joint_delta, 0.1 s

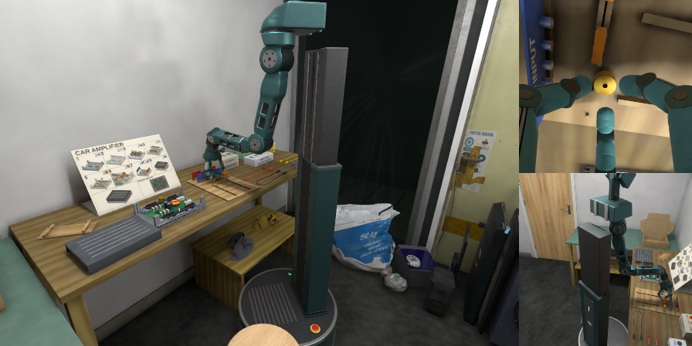R joints 46 7 91 -21 -62 -147, 335 -313 895, 0 0 -100, -26 96 0, 31, tips 0 -24 152, 21 12 153, -20 12 152. Torso joints 827. Base. Camera 389 1072 1422, -20 -91 -35, -98 22 0

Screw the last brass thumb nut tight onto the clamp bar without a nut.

R500500470493529513499t500500500i500500500m500500500 B500500500
